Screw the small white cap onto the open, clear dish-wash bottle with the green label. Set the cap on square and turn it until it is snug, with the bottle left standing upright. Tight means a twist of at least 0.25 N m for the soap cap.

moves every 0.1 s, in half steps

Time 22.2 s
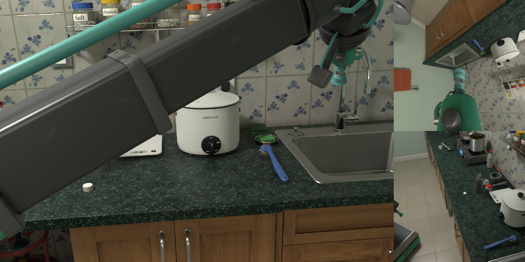C519 R559532403520579558407496537040e529503365

hold
R486502510499494497500
R465506527497486491500
R439512546495474482500
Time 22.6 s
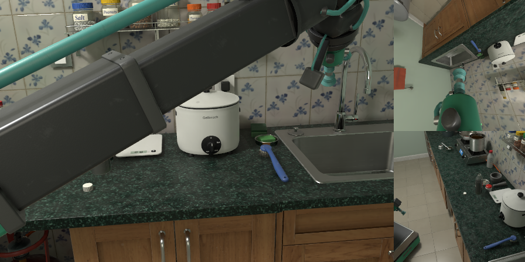C519 R556533406519579558405499532040e526504367

R419518561495464472500
R411520565493458464500
R408522567492454458500
R408522567491452457500
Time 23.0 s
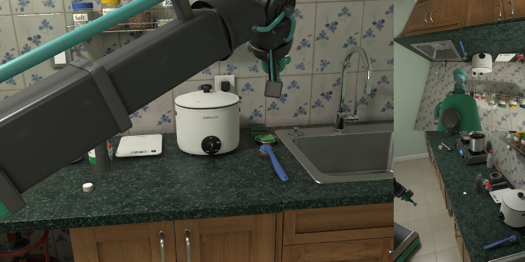C519 R535538422522577560404529497040e507509378

R410522567488454458500
R410524567485454458500
R410526567479450459500
R411526565476450461500
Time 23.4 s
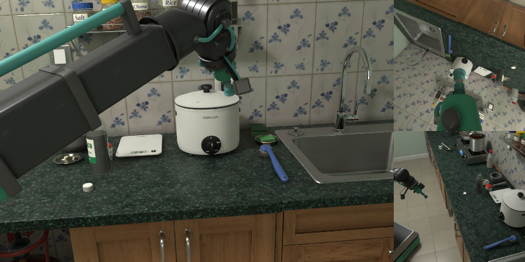C519 R515543436524578558426553459040e489514391

R414526565473450462500
R414528565474448460500
R415528563477448460500
R416528562478448458500
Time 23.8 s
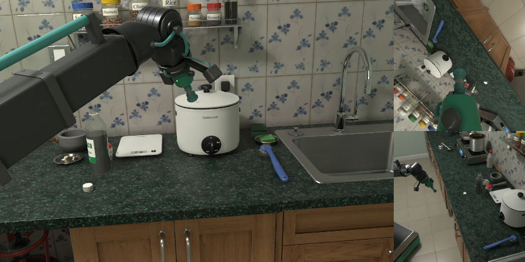C519 R496550451527581552466559426040e471518405

R416528562479446456500
R415532563480444455500
R416532562482444456500
R419532561483444457500
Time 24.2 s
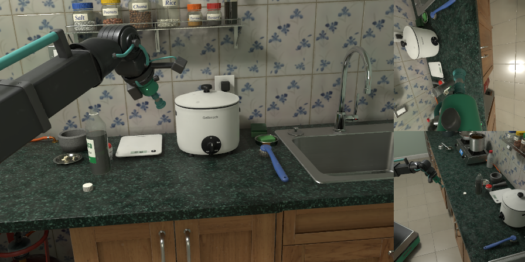C519 R478556465532578553520549415040e453524417

R419534561486444457500
R418536563489444456500
R418536560489444456500
R419540558491444457500
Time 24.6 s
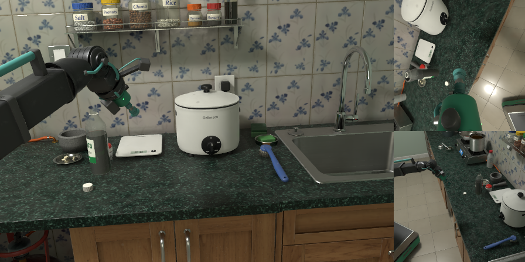C519 R460565479534572560567526431040e436534426

R419542561489444459500
R419542561491444460500
R419546561493444461500
R422548558484446467500
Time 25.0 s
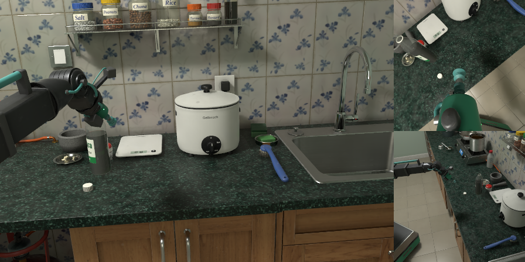C519 R442575492528568568593497464040e423544434

R424552557467448475500
R429552553454450483500
R436554548446452490500
R444554542445458496500
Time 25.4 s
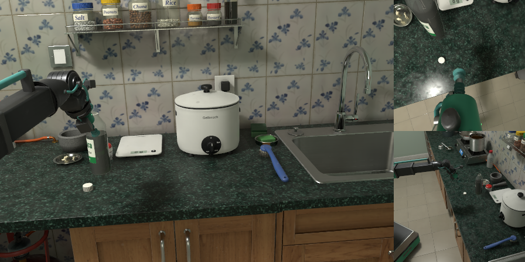C519 R427586503515586548598481505040e416547453

R446558540444460500500
R452564538444462503500
R455574534445462506500
R466580525455468505500
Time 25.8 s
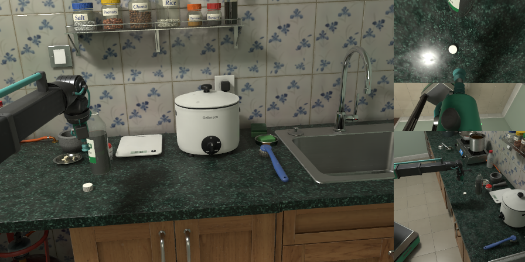C519 R417601511503599513592492538040e412553478

R480578515468476505500
R488568506479484505500
R495550504
R500530500
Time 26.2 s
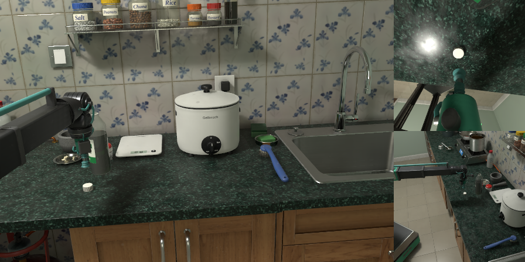C519 R415615513500600500588500547040e411565488

R501516498500500500500
R500506500
hold
R500500500
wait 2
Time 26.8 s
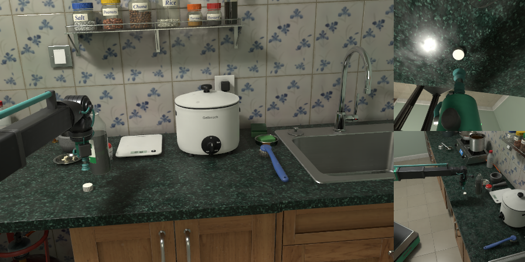C519 R415616513500600500588500547040e411568488

R498508503
R495522511
R493536514
R495548511
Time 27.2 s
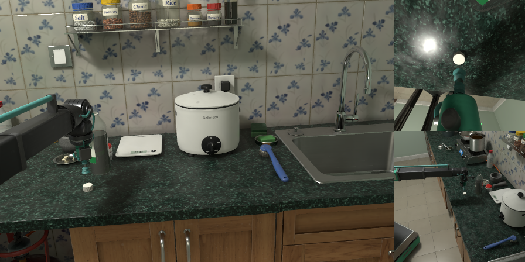C519 R414619514500600500588500547040e410571490

R498548506
R501542503
R500530500
R500522500
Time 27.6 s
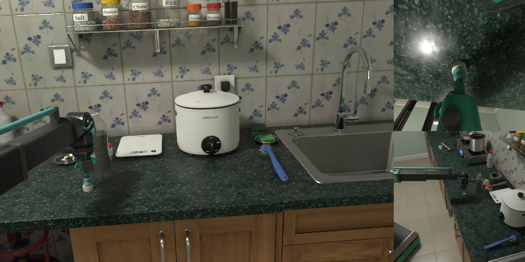C519 R413630516500600500588500547040e410580491

R500512500
R500506500
hold
R500502500500500500460
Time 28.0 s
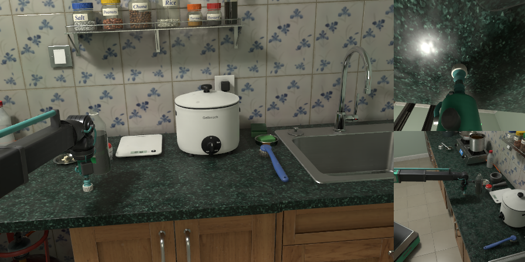C519 R413632516500600500588500547040e410581491

hold
hold
hold
hold
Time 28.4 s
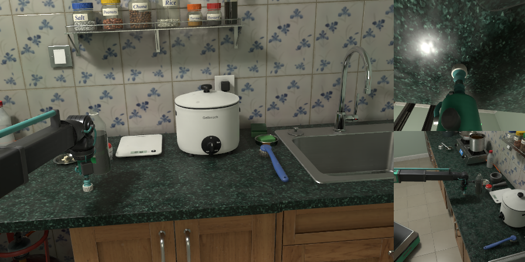C519 R413632516500600500588500547000e410581491

hold
hold
R500500500
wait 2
R500474500503496499500
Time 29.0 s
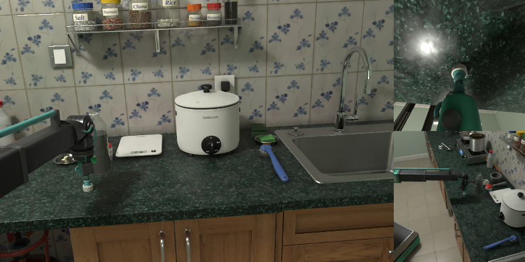C519 R413632516500600500588500547000e410581491

R500444500508490498500
R500426500526476494500
R500420500542462488500
R500422500550456484500
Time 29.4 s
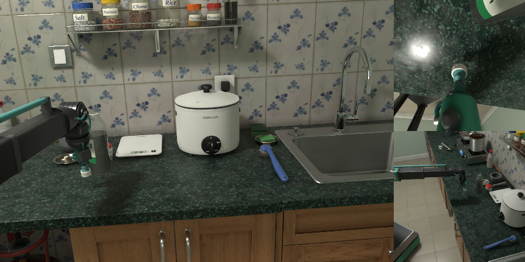C519 R413619516502599514581490558000e408569482

R501430503552452477500
R502434504551452472500
R499434504550452466500
R500432507547452460500
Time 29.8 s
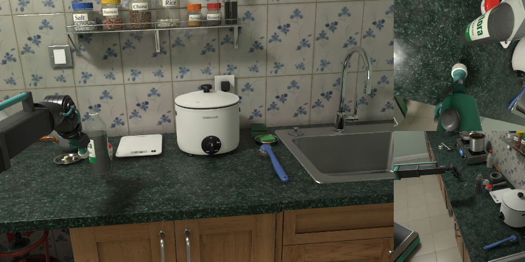C519 R413602516508583556546447571000e406562465

R502428508543450452500
R501424513530448446500
R500422517515448440500
R501422523492446441500
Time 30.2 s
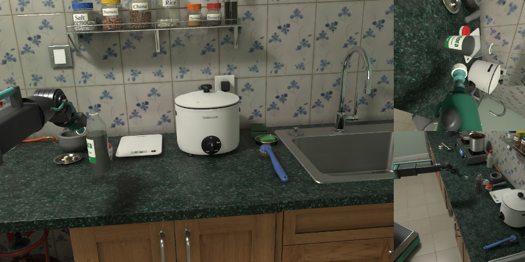C519 R414585519511563577491424564000e405556457

R502426528471448446500
R503432534457448456500
R503442538447450464500
R504448544442450472500
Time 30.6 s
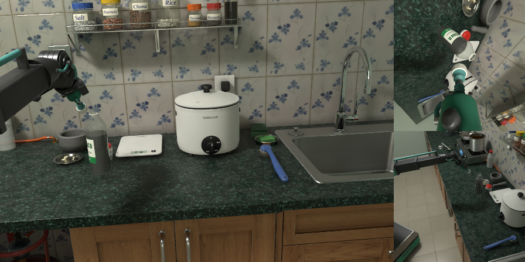C519 R414570526508581558442456569000e407535474

R505458549443452480500
R505466557443454488500
R505476564444454493500
R505490564451458498500
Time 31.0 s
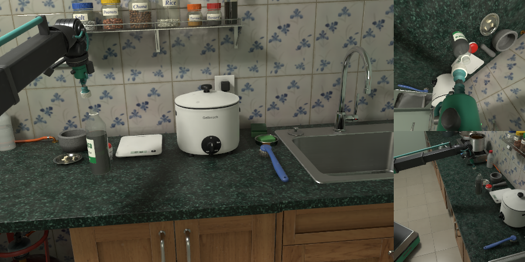C519 R415562539502598521416490554000e411520504

R505504557461466500500
R503512541474478499500
R502518526486488500500
R500516510
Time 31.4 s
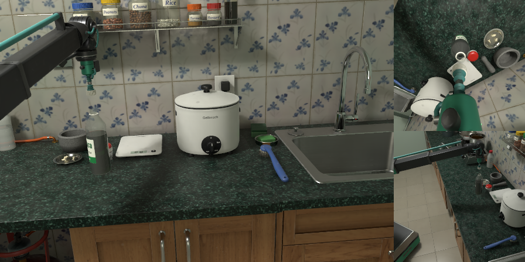C519 R416564548500600500408500539000e413521523

R501512503
R500508500
R500506500
hold
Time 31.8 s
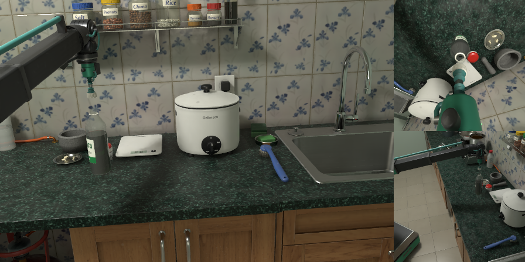C519 R416566548500600500408500539000e413522524

hold
hold
R499516502
R498534503
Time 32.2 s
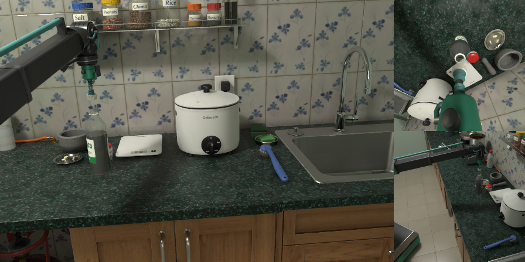C519 R416567548500600500408500539000e413524524

R498540503
R499536502
R500528500
R502520501
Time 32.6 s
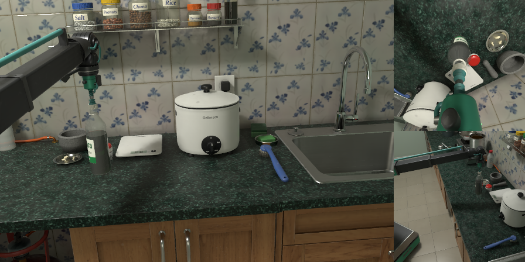C519 R416576549500600500408500539000e412531524

R502514501
R500510500
R500506500
R500504500
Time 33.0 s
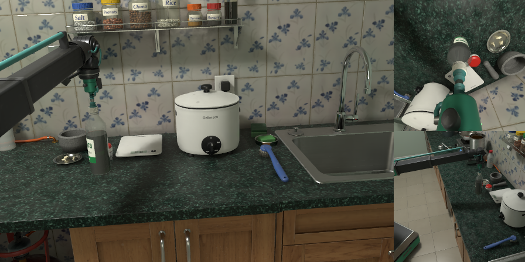C519 R416578549500600500408500539000e413533524

hold
hold
hold
R500504500500506500500
R500510500500520500500
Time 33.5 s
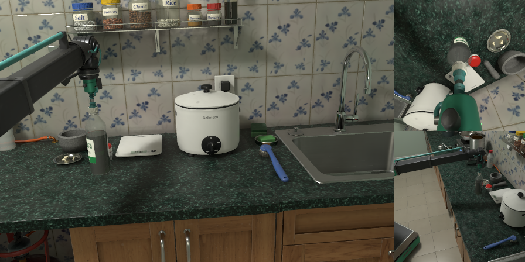C519 R416578549500600500409500542000e413533524

R502514501500538500500
R502520501500556500500
R502526501500568500500
R502530501500572500500
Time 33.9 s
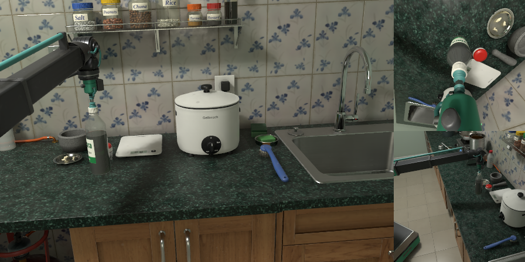C519 R416579549500600501435500576000e412534524

R501530503500572500500
R502530501499570502500
R502532501499570502500
R502532504498572499500
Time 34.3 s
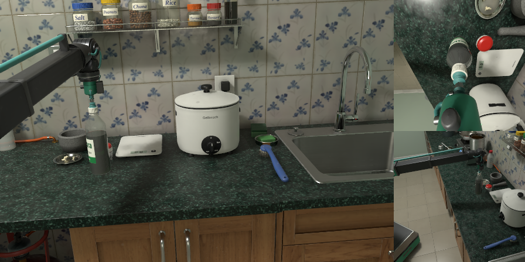C519 R416580549500600501482499598000e413535524

R502534504498574499500
R502536504500570500500
R502538504499572502500
R502540504499572502500
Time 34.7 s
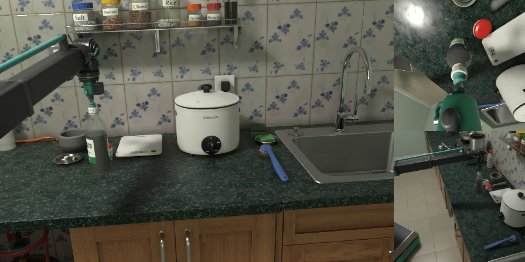C519 R416580549500600501534499594000e413536525

R502540504500572500500
R502540504498570499500
R502542504497570501500
R502542504499572502500
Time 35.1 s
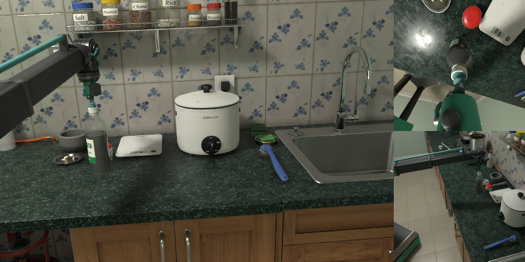C519 R416580549500600501577499564000e413536525

R502542504499572502500
R502542504497572501500
R502542504498572499500
R501542503500572500500
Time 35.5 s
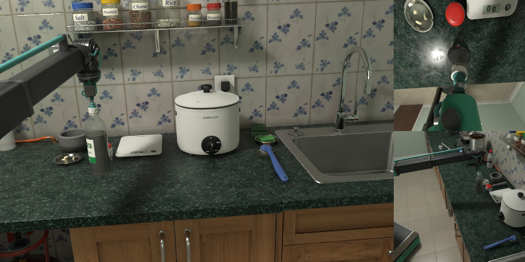C519 R416580549501600501599499516000e412536525

R501542503499570502500
R501542503497572501500
R502542504497572501500
R502540504499572502500
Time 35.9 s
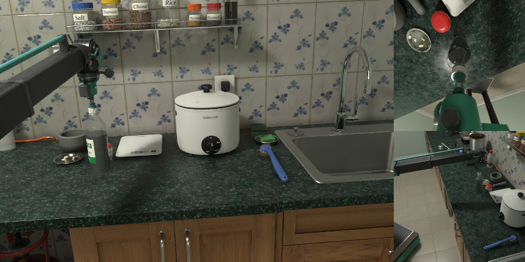C519 R416580549500600500593500464000e413536525

R502542504500570500500
R501542503498570499500
R501542503497572501500
R501542503499572502500
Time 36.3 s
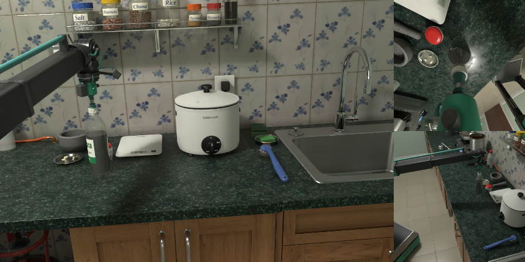C519 R416580549500600500568500426000e413536525

R501542503500572500500
R502542504497572501500
R501542503497572501500
R501542503500572500500
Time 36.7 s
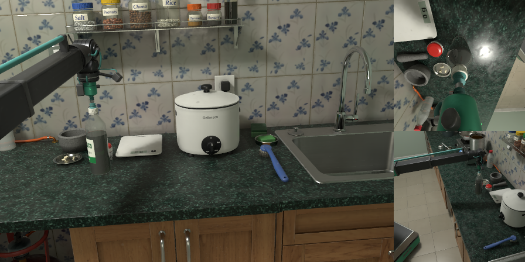C519 R416580549500600500521500402000e413536525

R501542503500572500500
R502542504497564501500
R502542504497558501500
R502542504500554500500
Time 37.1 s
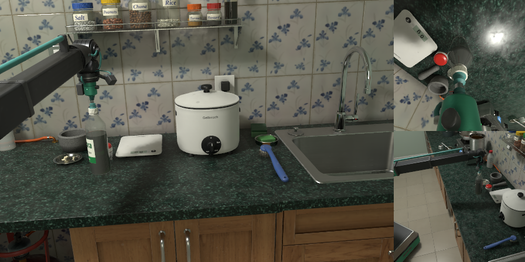C519 R416581549500600501470501405000e413536525

R501508506500488500500
hold
hold
R500510500500498500500
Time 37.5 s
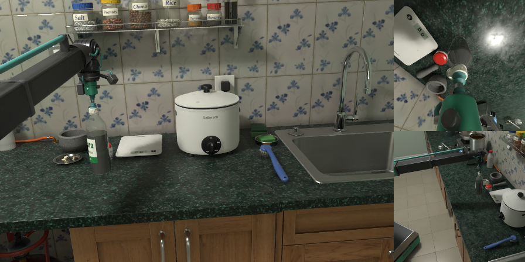C519 R416580549500600501480501402000e413536525

hold
R499510502499500502530
hold
hold
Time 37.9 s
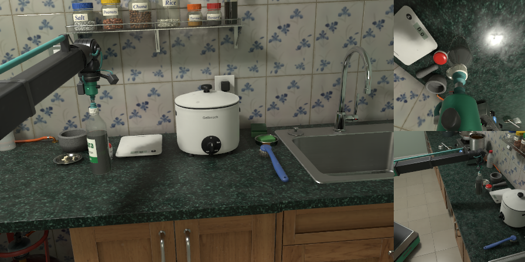C519 R416580549500600500480500402000e413535525

hold
R499510502
hold
R499504502
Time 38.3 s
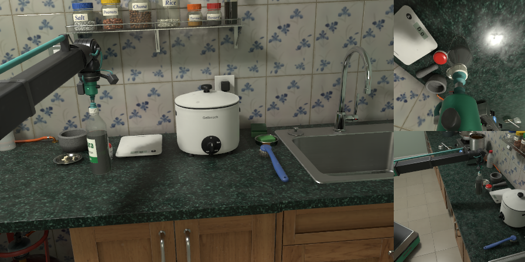C519 R416580549500600500480500402040e413535525

R499488502
R499466497504500498500
R500440490519500496500
R498420482537500496500
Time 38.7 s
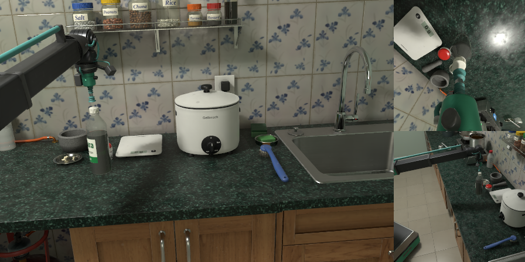C519 R416573549501600507480507402040e412528521

R498426472547500496500
R497436466553500493500
R496448461555500494500
R495454455555500494500
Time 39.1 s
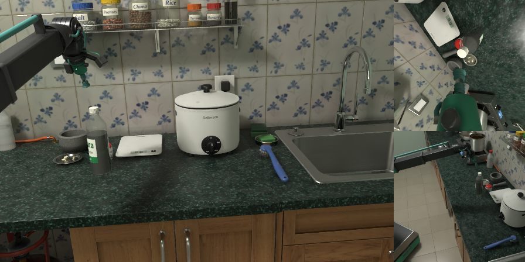C519 R415557540506588547481548414040e409520497

R495460448553500493500
R492466444551500493500
R494472445542500495500
R496480453531500497500
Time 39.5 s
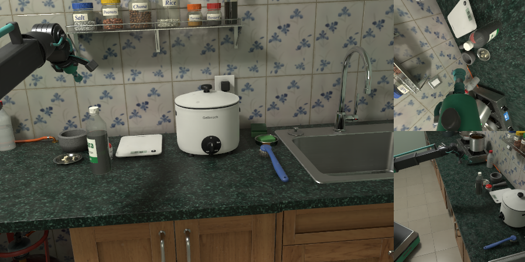C519 R413550529509567574484574435040e406523471

R497488466518500498500
R498494479508500498500
R500498493503500499500
hold
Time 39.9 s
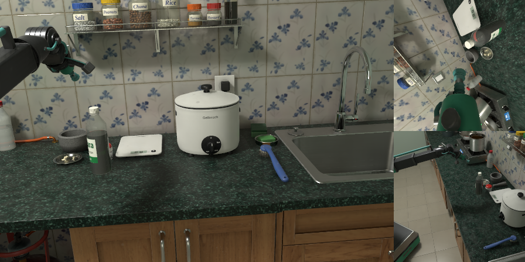C519 R413549525510562578485578440040e405525463

R500500500
hold
hold
hold
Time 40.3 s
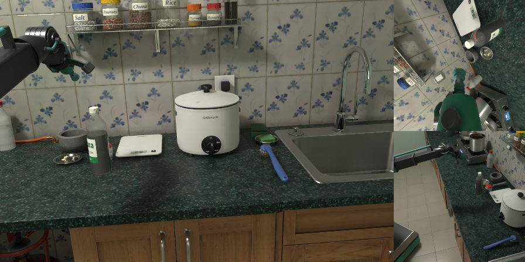C519 R413549525510562578485578440040e405525463

hold
hold
hold
hold
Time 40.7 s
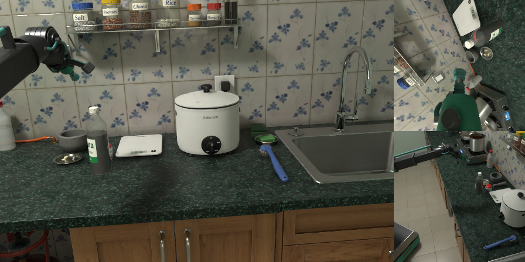C519 R413549525510562578485578440040e405525463

done
